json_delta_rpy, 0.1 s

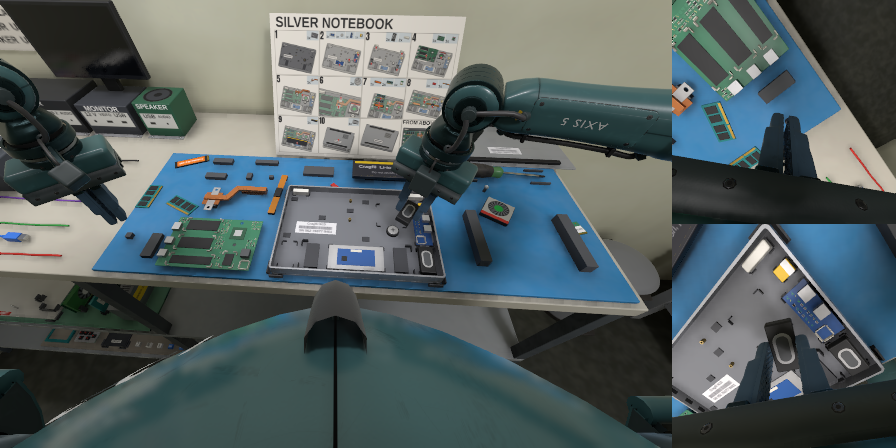R 433 -135 75, 5 14 -99, -55 -82 -14, 25. L 397 365 101, 0 0 -100, -57 82 0, 4. Base. Head 0 52. Camera 105 0 442, 62 0 -78, 0 -100 0

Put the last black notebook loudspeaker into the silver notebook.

{"right": {"position": {"x": -8.1, "y": 27.0, "z": 0.4}, "rotation": {"roll": 0.5, "pitch": -0.5, "yaw": 3.5}, "grip": 0.11}, "left": {"grip": 0.06}}
